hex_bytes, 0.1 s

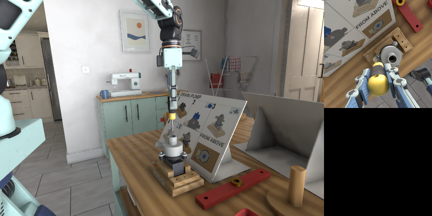R 34 110 640, 0 100 0, 5 0 -100, 30. Base. Camera 374, -1 20 98, 100 4 0

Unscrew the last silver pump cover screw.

8017F87FF8007FA555D85800800800
